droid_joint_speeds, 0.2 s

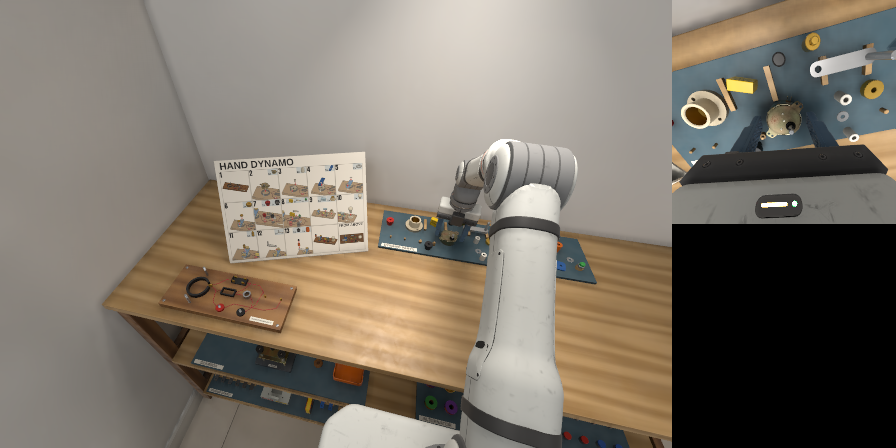R joints 2 54 75 0 51 6, 715 -29 39, 0 0 -100, -14 -99 0, 64. Torso joints 556. Base. Camera 3 169 730, 69 16 -71, 23 -97 0

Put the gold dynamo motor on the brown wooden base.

[0.00, 0.02, -0.01, 0.00, -0.01, 0.00, 0.42, 0.000, 0.000, 0.000, 0.00]
